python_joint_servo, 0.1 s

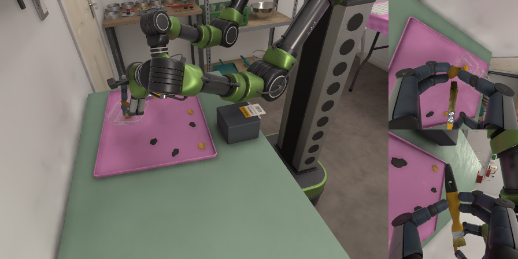R joints -29 39 78 17 -103 -71, 585 220 996, -14 85 -51, -25 46 85, 15, tips 0 -16 129, 12 16 130, -12 16 130. L joints 18 35 83 71 -88 97, 740 254 1013, 49 -38 -78, 15 -85 50, 13, tips 0 16 129, 12 -13 131, -12 -15 131. Torso joints 574. Base. Camera 663 900 1411, -14 -75 -64, -97 25 -7
right.servo_j([-0.502, 0.680, 1.368, 0.295, -1.805, -1.244])
right.gripper.move(0.015)
right.move_thumb(0.000, -0.016, 0.129)
right.move_index(0.012, 0.016, 0.130)
right.move_middle(-0.012, 0.016, 0.130)
left.servo_j([0.318, 0.604, 1.453, 1.232, -1.534, 1.701])
left.gripper.move(0.013)
left.move_thumb(0.000, 0.016, 0.129)
left.move_index(0.012, -0.013, 0.131)
left.move_middle(-0.012, -0.015, 0.131)
torso.move(0.574)
base.move(0.000, 0.000, 0.000)

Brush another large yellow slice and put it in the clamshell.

right.servo_j([-0.486, 0.607, 1.421, 0.282, -1.729, -1.345])
right.gripper.move(0.000)
right.move_thumb(0.000, -0.005, 0.122)
right.move_index(0.012, 0.006, 0.125)
right.move_middle(-0.012, 0.006, 0.125)
left.servo_j([0.317, 0.605, 1.451, 1.232, -1.534, 1.702])
left.gripper.move(0.000)
left.move_thumb(0.000, 0.010, 0.126)
left.move_index(0.012, -0.009, 0.130)
left.move_middle(-0.012, -0.010, 0.129)
